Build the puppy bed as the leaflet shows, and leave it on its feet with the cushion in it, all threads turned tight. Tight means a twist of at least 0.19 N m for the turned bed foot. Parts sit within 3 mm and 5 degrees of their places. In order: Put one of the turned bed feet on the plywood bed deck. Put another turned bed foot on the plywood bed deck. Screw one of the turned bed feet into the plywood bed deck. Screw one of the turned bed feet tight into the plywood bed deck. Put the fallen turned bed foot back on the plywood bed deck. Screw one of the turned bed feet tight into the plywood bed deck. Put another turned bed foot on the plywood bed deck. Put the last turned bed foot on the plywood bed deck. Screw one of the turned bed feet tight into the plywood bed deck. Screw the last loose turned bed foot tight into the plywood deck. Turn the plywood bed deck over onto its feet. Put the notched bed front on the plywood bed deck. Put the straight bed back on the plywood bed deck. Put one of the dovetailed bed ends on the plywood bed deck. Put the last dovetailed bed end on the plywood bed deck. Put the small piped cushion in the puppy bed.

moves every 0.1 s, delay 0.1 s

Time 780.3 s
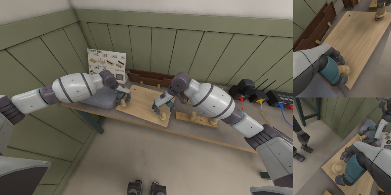C550 R530641340529596498405529507064t522515653i533600655m509600654e628608280 L452656372484595475447470420044t522474653i534410655m509409654e356580295 E505550

L497500501501450501500
L498500500501448501500m500501500e506512500
L497500500501446501500
L497499499501445501500
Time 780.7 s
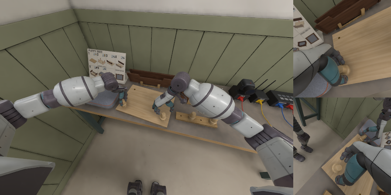C550 R530641340529596498405529507064t522515653i533600655m509600654e628608280 L452656372503595470505470405045t522474653i534410655m509408655e358585295 E505550

L497501498501443502500i500501500e518519509
L498500498500443502500t500497500i500505500
L499500498500442502500t500493500i500508500
L499500497500442502500t500490500i500506500e527526510
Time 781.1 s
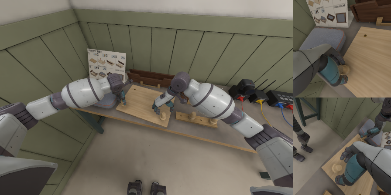C550 R530641340529596498405529507064t522515653i533600655m509600654e628608281 L451656372524595481572470438041t522473653i534413655m509409655e366594298 E505550

L499501496499443502500t500495500i500503500
L500501497499459502500t500498499i499503499m500504499e520517508
Lt501498499i499504499e509503507
L501501499t501494499i499506499m500506499e500493506
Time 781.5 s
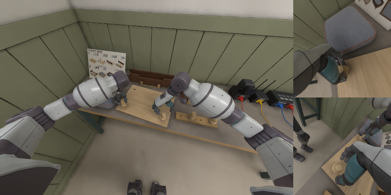C550 R530641340529596498405529507064t522515653i533600655m509600654e628608280 L451655372529596500596471497034t521468653i534416655m509411654e373600300 E505550

L501500499499502500500t501493499e497490504
L501501500499519500500t501492499i499506499e490485502
L502501502499543499500t501491498i499507499m499506499
L502501502499555499500t500490497i499508498m499507498
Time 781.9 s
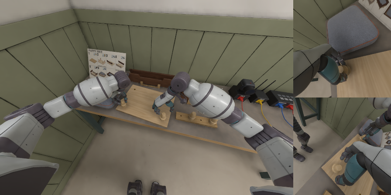C550 R530641340529596498405529507064t522515653i533600655m509600654e628608280 L451656372528596494594472481033t522467653i534417655m509412654e369594301 E505550

L503501502500555499500t500489497e477477491
L504501501500554499500t500488497i499509498m500508498e480483489
L504501500499555498500t501486497
L504501499499557498500
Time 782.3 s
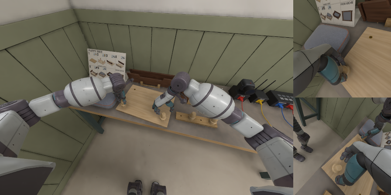C550 R530641340529596498405529507064t522515653i533600655m509600654e628608280 L451656373515596476554472421032t521467653i534417655m509412654e362587298 E505550

L504501499499556498500t501485497i498509498m500509498
L504501498499555499500t501484496i498510497m500510497
L503501497499553499500e491485498
L503501497498551499500t502482495i499511497
